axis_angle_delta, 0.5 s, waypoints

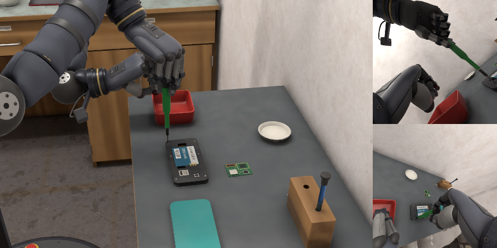R 410 -51 1023, 1 -9 -100, 93 -37 5, 2, tips 16 35 124, 16 59 125, 6 45 63, -10 43 56, -22 42 50. L 405 64 962, 84 25 -49, -51 3 -86, 0, tips 21 -44 80, 18 -48 125, 6 -43 74, -10 -40 67, -22 -39 60. Base. Camera 509 -868 1489, -6 83 -56, 100 7 -1

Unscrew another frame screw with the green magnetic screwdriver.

right position: 0.0 0.0 -0.3; gripper: 0.0; thumb: 0.2 2.2 -0.9; index: 0.4 -2.2 -1.0; middle: 0.0 0.0 0.0; ring: 0.0 -0.1 0.0; little: 0.0 0.0 0.0
left position: 0.0 0.0 0.0; thumb: 0.0 0.0 -0.1; index: 0.0 0.0 0.0; middle: 0.0 0.0 0.0; ring: 0.0 0.0 0.0; little: 0.0 0.0 0.0
base: 0.0 0.0 0.0
